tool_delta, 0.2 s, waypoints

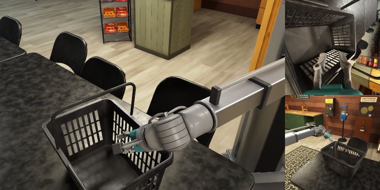R -56 518 515, -63 63 45, -32 -74 59, 28. Camera 1578, 0 56 83, 100 0 0

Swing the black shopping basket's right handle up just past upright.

R499474495516506505500
